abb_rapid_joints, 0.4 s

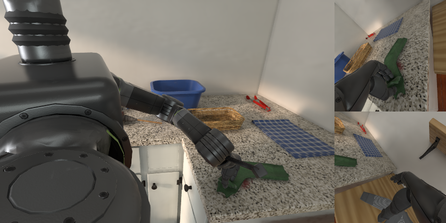R joints 75 67 -69 110 -116 56 -149, 518 -279 192, 17 5 -98, 94 28 18, 96, tips 15 -12 123, 21 106 124, 4 106 125, -13 107 122, -28 104 102. L joints 62 12 -87 110 25 -115 111, 399 9 37, 6 3 -100, -89 -45 -7, 25, tips 15 -27 124, 21 -67 125, 4 -67 125, -12 -67 122, -28 -69 109. Torso joints 380. Base. Camera 51 -302 471, 35 84 -41, 92 -38 1
T_ROB_R: MoveAbsJ [74.7,66.6,-69.0,110.1,-115.7,56.3,-149.4], vmax, fine, tool0;
T_ROB_R: g_MoveTo 96.0;
T_ROB_R: Set_thumb [15.0,-12.1,123.1];
T_ROB_R: Set_index [21.1,105.7,124.2];
T_ROB_R: Set_middle [4.0,106.3,125.3];
T_ROB_R: Set_ring [-12.5,106.7,121.6];
T_ROB_R: Set_little [-28.1,104.4,102.2];
T_ROB_L: MoveAbsJ [61.7,12.4,-87.1,109.9,24.7,-115.0,111.2], vmax, fine, tool0;
T_ROB_L: g_MoveTo 24.8;
T_ROB_L: Set_thumb [14.8,-26.9,124.3];
T_ROB_L: Set_index [21.1,-66.8,125.1];
T_ROB_L: Set_middle [3.9,-66.6,125.1];
T_ROB_L: Set_ring [-12.3,-67.1,121.6];
T_ROB_L: Set_little [-27.7,-69.1,109.2];
Set_torso [379.5];
Set_base [0.0,0.0,0.0];

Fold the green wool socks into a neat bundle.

T_ROB_R: Set_thumb [14.9,-12.0,123.1];
T_ROB_L: MoveAbsJ [68.0,11.8,-90.8,111.7,32.0,-115.1,116.8], vmax, fine, tool0;
T_ROB_L: g_MoveTo 49.3;
T_ROB_L: Set_thumb [14.7,-13.5,124.3];
T_ROB_L: Set_index [21.1,-79.8,125.1];
T_ROB_L: Set_middle [3.9,-79.7,125.1];
T_ROB_L: Set_ring [-12.3,-80.1,121.6];
T_ROB_L: Set_little [-27.6,-82.0,109.3];
Set_base [0.1,0.2,0.0];
